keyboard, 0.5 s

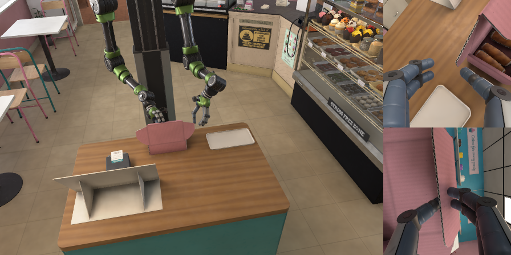R -208 939 1251, 45 -12 -88, -3 -99 12, 1, tips 0 -8 144, 12 8 146, -12 12 147. L -5 940 1246, -28 76 -59, -65 30 70, 42, tips 0 30 145, 12 -29 147, -12 -29 147. Base. Camera 1123, -3 62 79, 100 4 0

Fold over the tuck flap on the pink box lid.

R> r4 s1 k1 x1 index 0 1 0
